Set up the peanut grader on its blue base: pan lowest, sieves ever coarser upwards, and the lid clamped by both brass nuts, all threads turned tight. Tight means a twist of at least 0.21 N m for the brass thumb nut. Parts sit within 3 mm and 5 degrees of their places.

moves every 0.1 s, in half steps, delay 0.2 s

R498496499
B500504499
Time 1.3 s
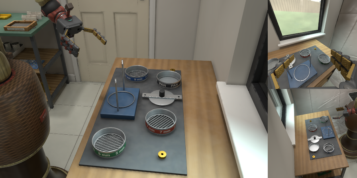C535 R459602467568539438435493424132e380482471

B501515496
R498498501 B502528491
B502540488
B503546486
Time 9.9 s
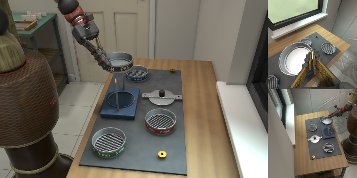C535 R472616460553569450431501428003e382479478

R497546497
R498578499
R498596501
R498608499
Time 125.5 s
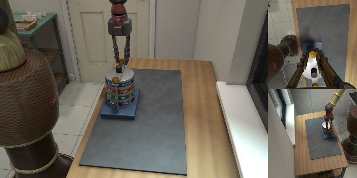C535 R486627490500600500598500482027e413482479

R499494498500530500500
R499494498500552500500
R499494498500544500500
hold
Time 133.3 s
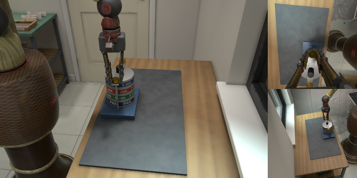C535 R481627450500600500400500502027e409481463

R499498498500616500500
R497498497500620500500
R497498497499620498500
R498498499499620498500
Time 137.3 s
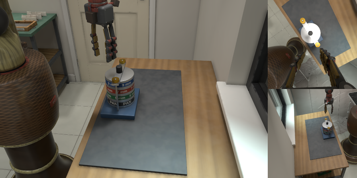C535 R470599452501600500579499439060e384470468

hold
hold
hold
hold
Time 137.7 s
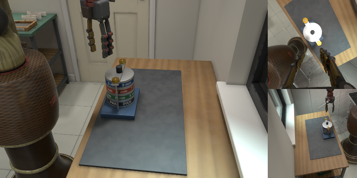C535 R468597452500600500579500439060e382469469

hold
hold
R496498499
hold
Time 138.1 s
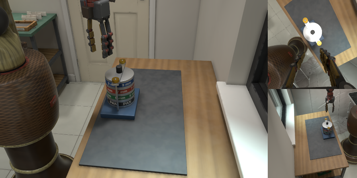C535 R468597452500600500579500439060e382469469

hold
hold
hold
hold
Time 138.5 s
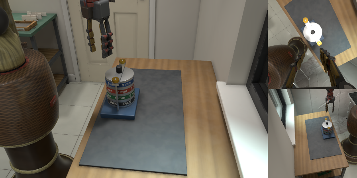C535 R468597452500600500579500439060e382469469

done
